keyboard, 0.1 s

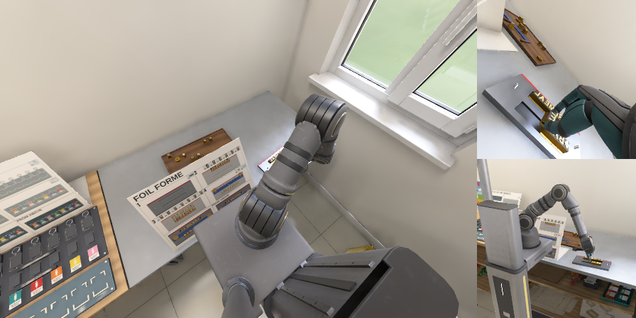R 231 709 457, -10 99 11, -64 -15 75, 6, tips 12 25 105, 13 51 106, 6 37 57. Base. Head -34 58. Camera 767, 0 84 54, 100 0 0

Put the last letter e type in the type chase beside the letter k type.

> f5 w1 x6
